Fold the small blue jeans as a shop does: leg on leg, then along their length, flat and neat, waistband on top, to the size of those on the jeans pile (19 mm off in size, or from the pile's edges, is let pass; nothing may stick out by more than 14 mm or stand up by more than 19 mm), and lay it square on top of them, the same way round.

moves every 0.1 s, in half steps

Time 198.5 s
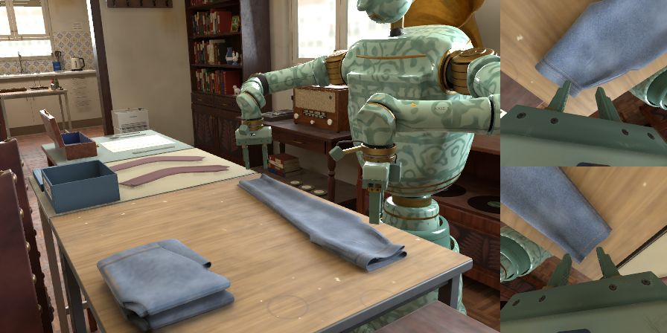C516 R500598595504600499401504515048e506538668 L561592471501600503534496594047e634536459

R496500502498536500500 L495492493502464502500
R496500502498536500500 L495494493502464500500
R496502502500536500500 L495494493500464500500
R496502500500534500500 L495494493500464500500
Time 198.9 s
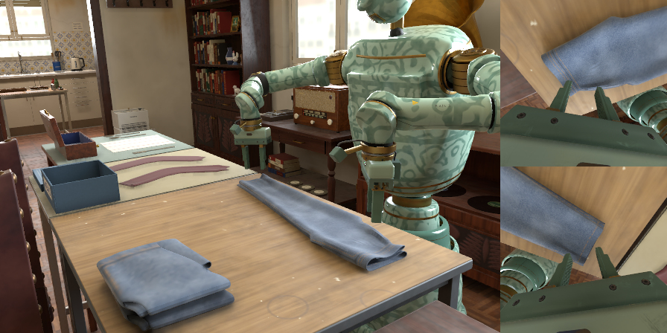C516 R499598596503600497409504542045e506537669 L560591470499600504507496600044e633535459

R496504500500534500500 L495494493502466500500
R498504502500534498500 L494494495502466500500
R498504502498532498500 L496494496502466500500
R496506500498530498500 L496496496502468500500
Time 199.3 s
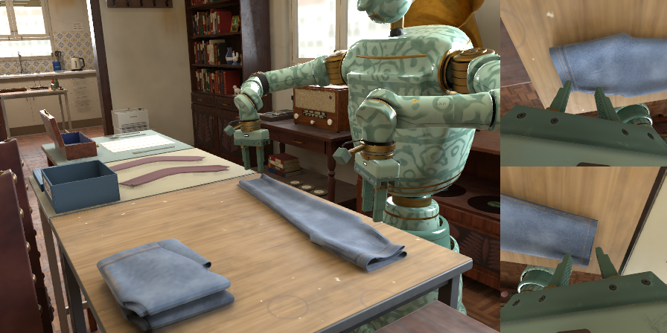C516 R498599596504600496423506563045e506537670 L559590468498600505480494598044e633534459

R498506500500528498500 L496496496502470498500
R498506500500526500500 L496496496500472498500
R498504502500526500500 L498496496500474500500
R498504502500524498500 L498498496502476500500
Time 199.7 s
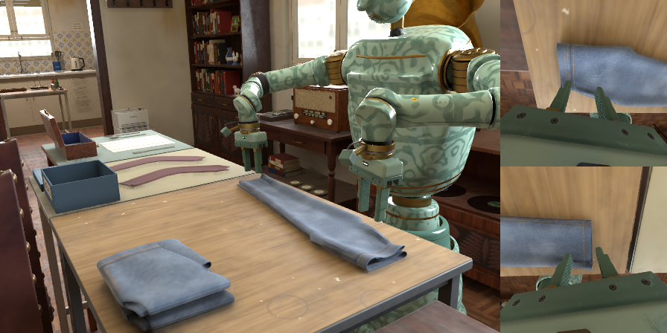C516 R497601596504600495438506578045e506537670 L558589467497600505459494591044e633533459

R498504500500520498500 L498498496502478500500
R500504500500516500500 L498498498500482500500
R500502500500510500500 L500498500500490500500
hold
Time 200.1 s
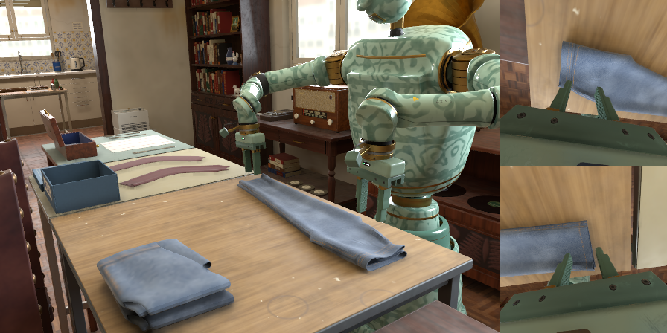C516 R497602596504600494448507585045e506538670 L557589467496600506448493585044e633533459

hold
R502510502498498500500
R502522502496498498500
R502528502496500498500
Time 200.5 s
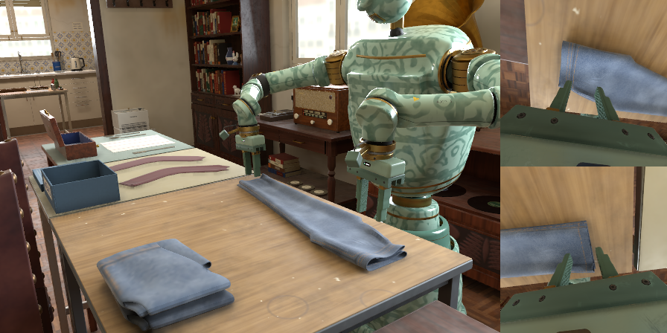C516 R497604596505600493448508585045e507539671 L557589467496600506448493585044e633533459

R500526502496500500500
R500518502
R500512502
R502510500
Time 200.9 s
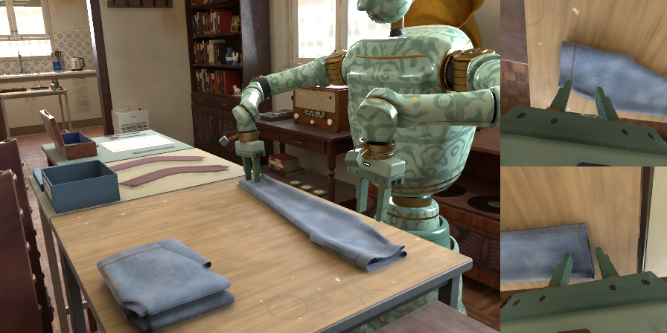C516 R497609596505599491448510585045e507541671 L557589467496600506448493585044e633533459

R502510500
hold
hold
hold
R500502500
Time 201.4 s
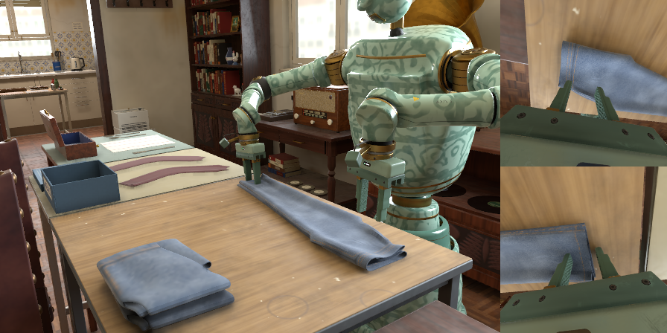C516 R497610596505599491448510585045e508541671 L557589467496600506448493585044e633533459

R500502500500502500495
R502502498
R502502498500500500495
R502500498
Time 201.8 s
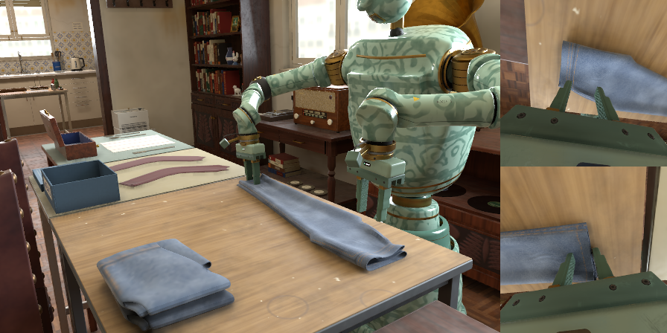C516 R497611595505599491448510585035e507542671 L558589467496600506448493585044e633533459

R502500498500500500493
R504500496
R504502496500500500495
R504502496
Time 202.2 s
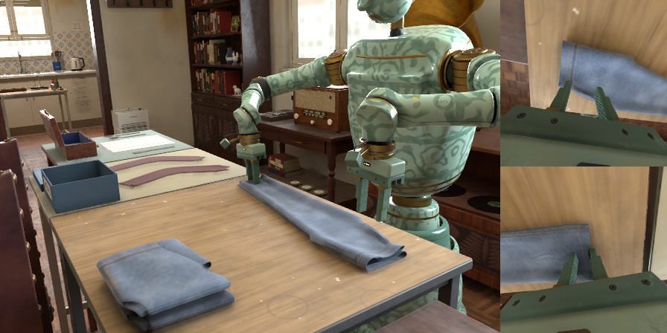C516 R498610595505599491448511585024e507542670 L557589467496600506448493585044e633533459

R504502496500500500494
R504500496
R504502496500498500494
R504502496
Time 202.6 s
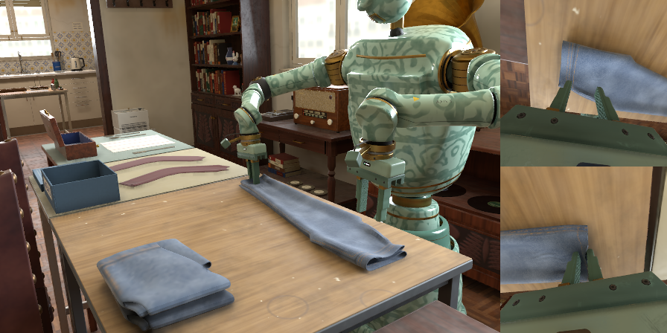C516 R498610594505599491448510585014e507542670 L557589467496600506448493585044e633533459

R505502494500500498493
R505502494500500498493
R502504496
R502504496
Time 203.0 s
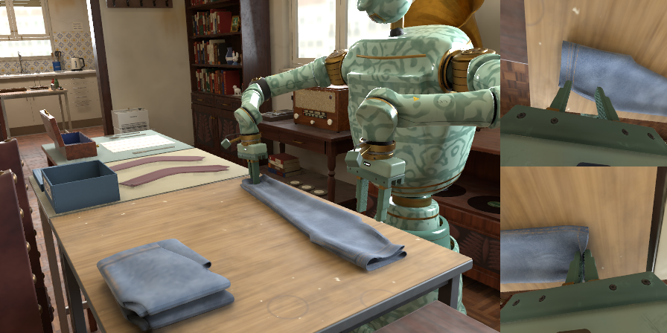C516 R499610593506599491448511585006e507542669 L557589467496600506448493585044e633533459

hold
hold
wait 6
R504490498498500500500
R505476494496500498500
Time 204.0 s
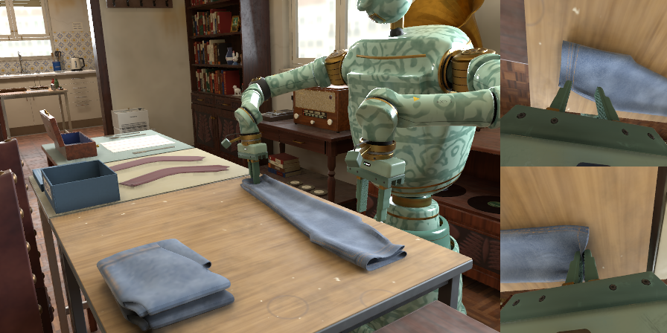C516 R499609593506599491448511585006e507542669 L557589467496600506448493585044e633533459

R505464492496500498500
R507456493
R507454489
R510452483
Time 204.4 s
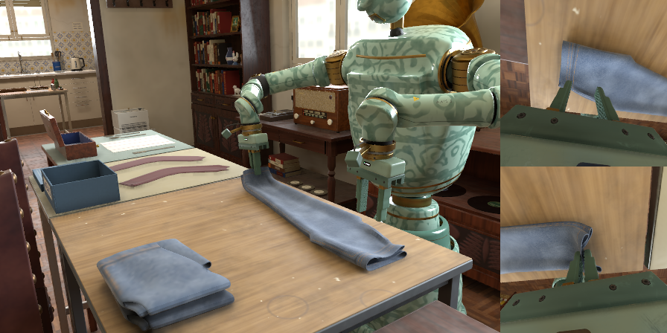C516 R500601591507599489448513584006e506538669 L557589467496600506448493585044e633533459

R513452477504500502500
R515452474506500503500
R515454470508500505500e481468458
R518458468509500505500
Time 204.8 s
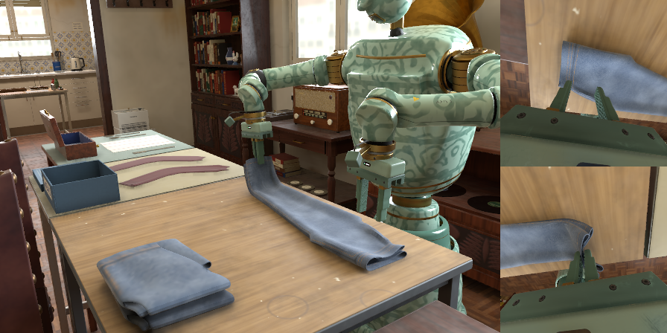C516 R503590585504600493448508585006e502533662 L557589467496600506448493585044e633533459

R520464468511500505500
R520468468511500507500
R520472466513500508500
R520476468513500508500
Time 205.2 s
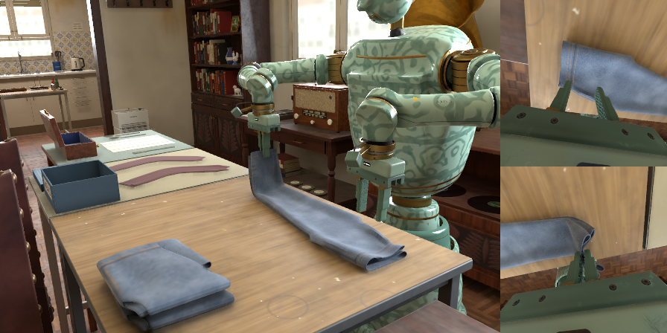C516 R507583578499600502448498585006e499526649 L557589467496600506448493585044e633533459

R517482470511500505500
R515486475509500505500
R510492487
hold
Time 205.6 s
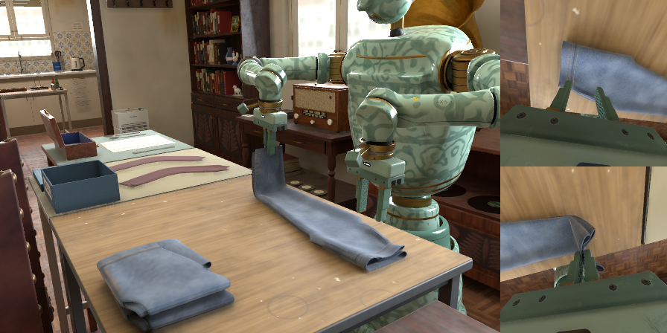C516 R510580573495599509448490585006e498522639 L557589467496600506448493585044e633533459

hold
hold
hold
B500502500
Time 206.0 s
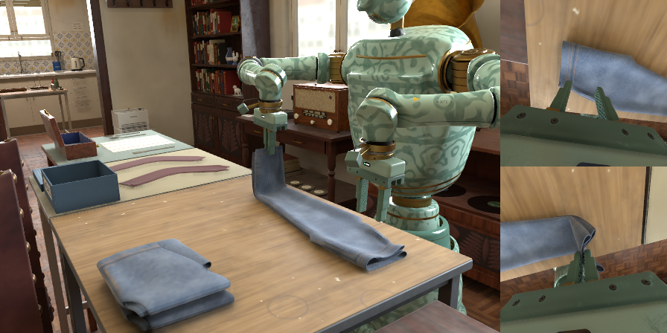C516 R510580573495599509448490585006e498522639 L557589467496600506448493585044e633533459

B500510500
B500524500
B500537500
B500544500
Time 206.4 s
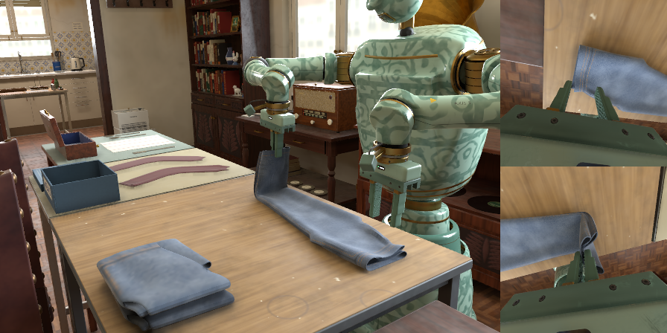C516 R516580563495599509448490585006e503522631 L564589456496600506448493585044e638533451

B500545500
B500539500
B500528500
R498500504 B500514500
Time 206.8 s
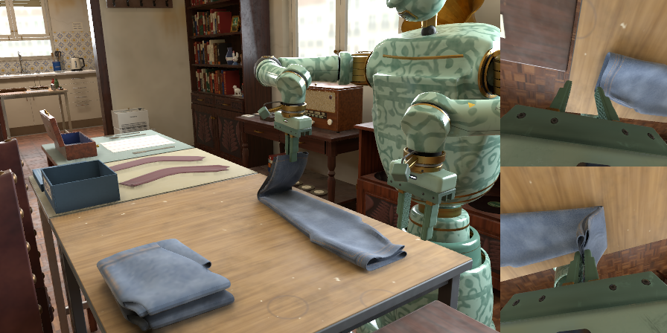C516 R525580549495599509448490585006e512522617 L572589443496600506448493585044e647533436

R498500504500500500500
hold
hold
hold
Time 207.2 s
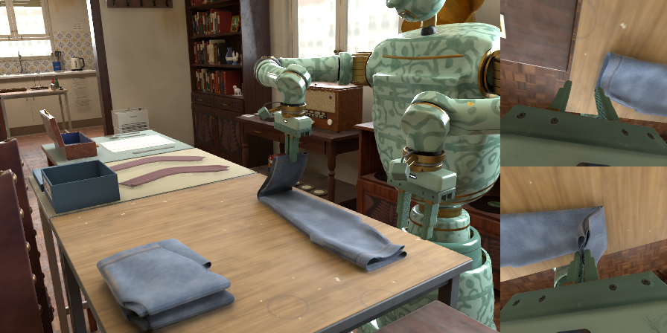C516 R524580550495599509448489585006e513522616 L572589444496600506448493585044e647533436

hold
hold
R505502494506500503500
R508504487509500507500
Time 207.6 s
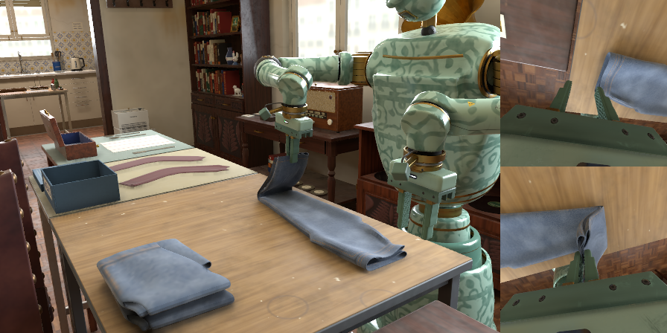C516 R525581549493599512448486584006e513521614 L572589444496600506448493585044e647533436

R512506481513500510500
R512508481517500510500
R512508479519500512500
R515512477519500512500
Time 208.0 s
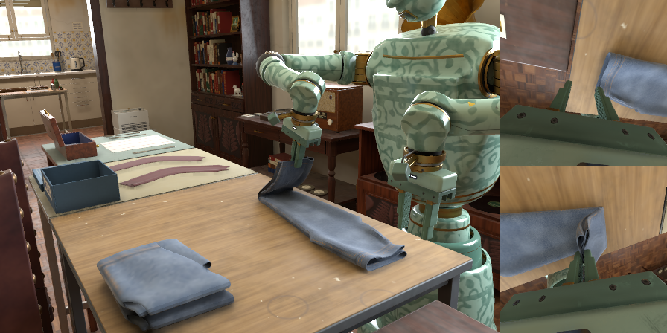C516 R527583544485596524450471582006e514518601 L572589444496600506448493585044e647533436

R515514477519500512500
R515516477521498514500
R515518477523498515500
R514520479523500515500
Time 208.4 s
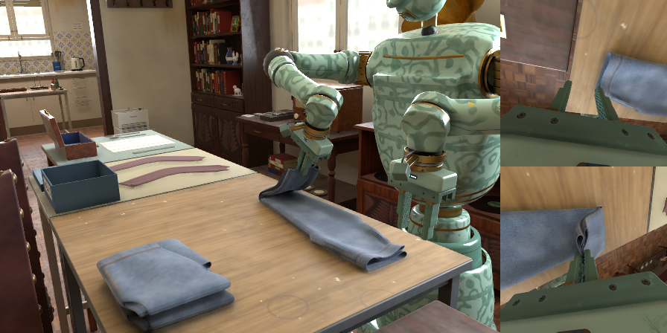C516 R530587539475588540454453575006e520516584 L572589443496600506448493585044e647533436

R514522479523500513500
R512524479523500513500
R512526481521500512500
R512526483521500512500
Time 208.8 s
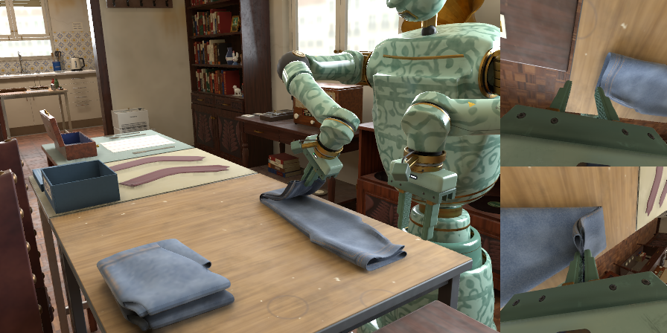C516 R533593535467577554460437566006e529518568 L572589443496600506448493585044e647533436

R512526485519500512500e542530448
R510526487517498512500
R507524489515498510500
R507522491513500508500
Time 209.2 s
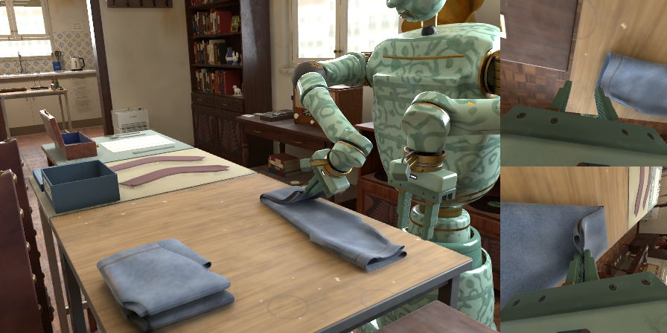C516 R534598532461567564465425557006e538524558 L572589443496600506448493585044e647533436

R507522493511500507500
R505518494509500507500
R504510498
hold
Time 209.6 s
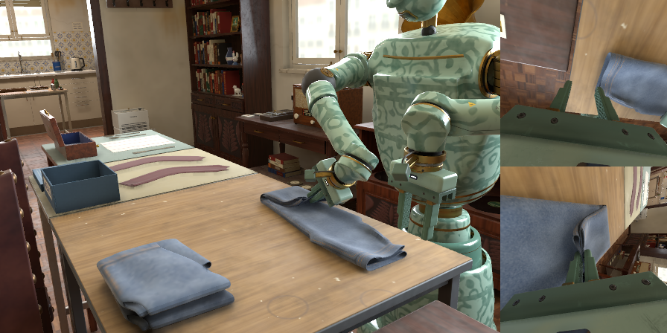C516 R535602531459561567468421552006e544529553 L572589443496600506448493585044e647533436

hold
hold
R500502496
R501506494e502518500
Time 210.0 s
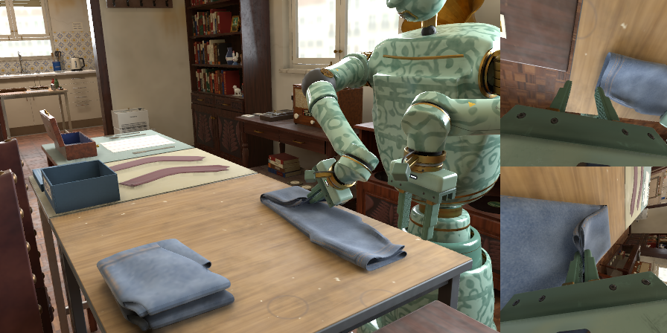C516 R535602530459562567468421553006e544529553 L572589443496600506448493585044e647533436

R503508494e502522502
R502508496e502520500
R502510496
R501508494
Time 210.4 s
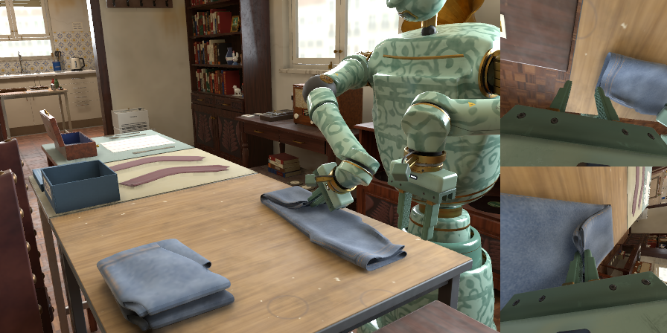C516 R536604529459562567468421553006e545534553 L572589443496600506448493585044e647533436

hold
hold
hold
R500498502500500500505
R500496504500500500507
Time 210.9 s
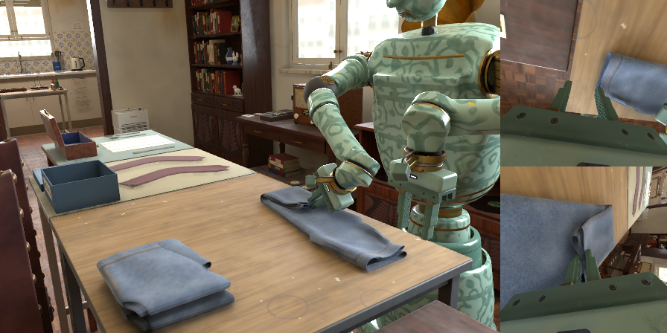C516 R536605529459562567468421553011e545534553 L572589443496600506448493585044e647533436

R500494504
R500494504500500500507
R498494504
R498494504500500500506
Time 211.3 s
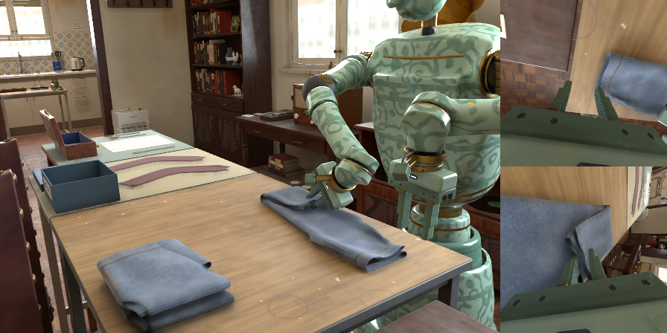C516 R535604529459562567468421553020e544533554 L572589443496600506448493585044e647533436

R500494504
R502494502
R507494493498500500500
R512496481496500498500
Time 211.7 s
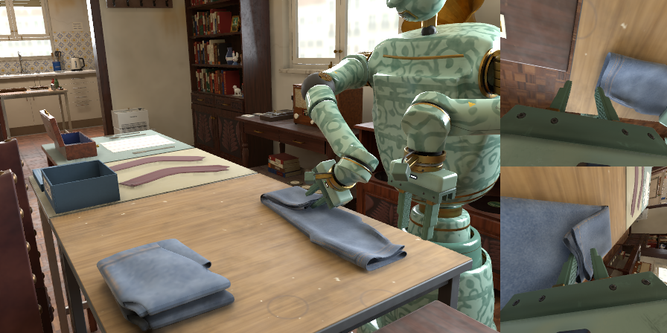C516 R536602529459562567468422553026e544532554 L572589443496600506448493585044e647533436

R515496477494500495500
R515496477494500497500
R515494477494500497500
R514494479494500495500
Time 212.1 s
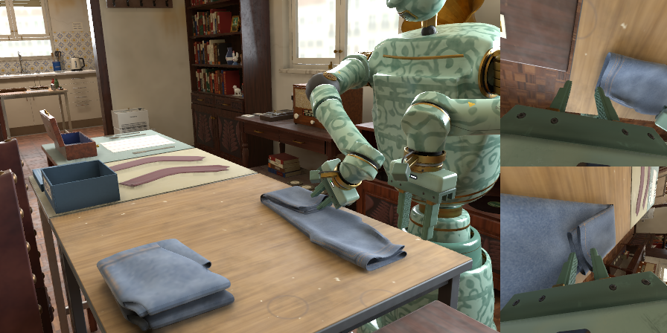C516 R539602524461566564466425556026e547532551 L572589443496600506448493585044e647533436

R510488485487500492500
R507480489479500490500
R505474491477500487500
R505474492477500485500e456484535
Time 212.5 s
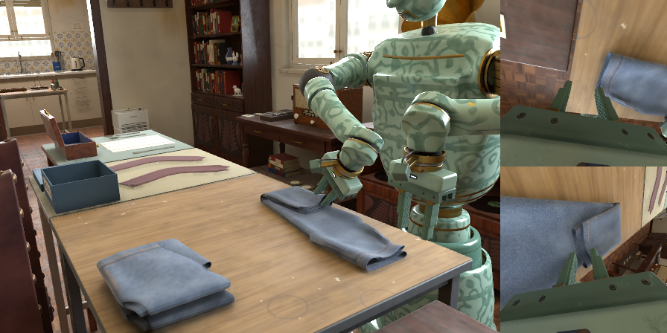C516 R541598521466576555460435565026e542528555 L572589444496600506448493585044e647533436

R502476498477500485500
R496478504477500487500
R493478505479500488500
R495478506479502488500
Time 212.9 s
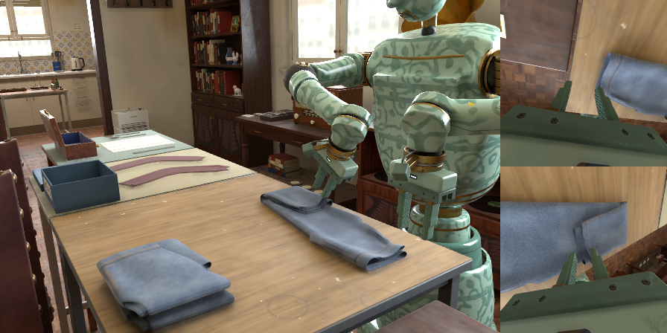C516 R540593521474588541454452575026e532525565 L572589444496600506448493585044e647533436

R495478506479502488500
R495478508481500488500
R497486506489500493500
hold
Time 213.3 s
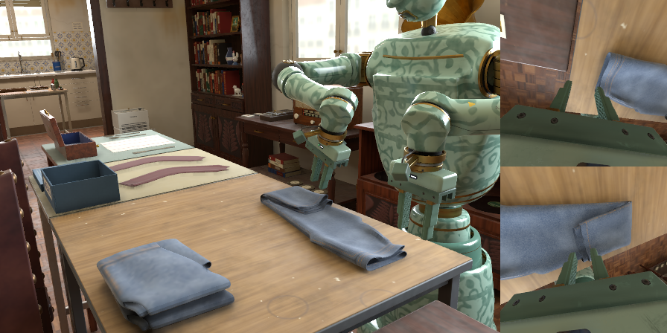C516 R539589522482594529451466580026e525524573 L572589444496600506448493585044e647533436

hold
hold
hold
R503500512496500498505 L498498504
